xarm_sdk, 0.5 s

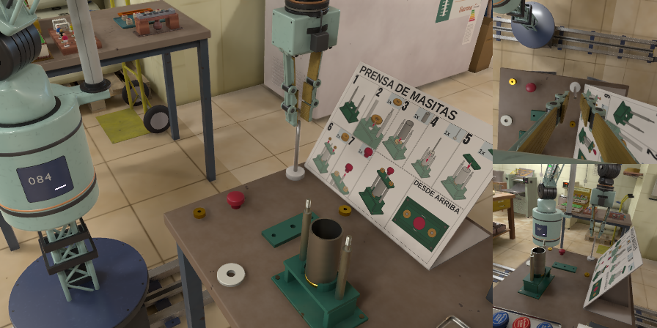R 521 557 187, 0 0 -100, 0 100 0, 30. Camera 1270 -22 703, -71 41 -58, 51 86 -1
arm.set_servo_cartesian([521.2, 556.6, 187.0, -179.9, 0.0, -179.9])
arm.set_gripper_position(144)

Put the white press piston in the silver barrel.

arm.set_servo_cartesian([520.9, 557.0, 162.4, -179.9, 0.0, -179.9])
arm.set_gripper_position(0)
